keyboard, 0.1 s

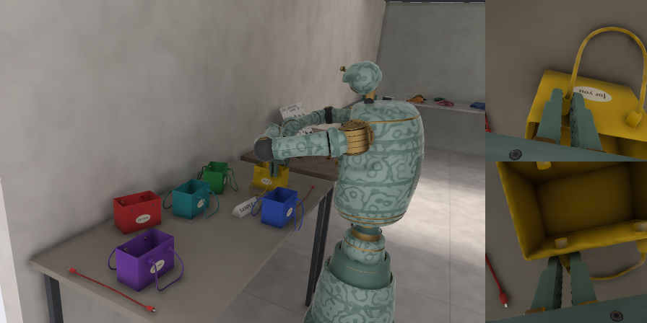R 243 590 1729, -8 98 -16, -88 0 48, 11. L 182 589 1623, 8 99 14, -87 0 50, 11. Base. Camera 688, 2 31 95, 100 -6 0

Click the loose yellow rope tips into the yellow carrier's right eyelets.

R> d1 f1 w3 i1 l1 x11 L> a1 s2 j1 x11
